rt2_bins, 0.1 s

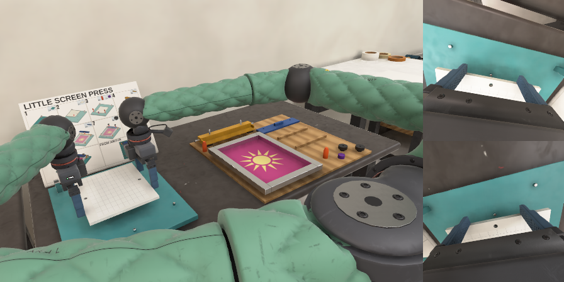R 740 333 817, -1 -1 -100, -100 -8 1, 110. L 723 542 816, 1 1 -100, 100 8 1, 110. Base. Camera -69 503 1322, 80 -40 -45, -46 -88 -5

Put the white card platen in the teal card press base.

0 128 128 128 128 128 128 0 128 128 128 128 128 128 0 128 128 128
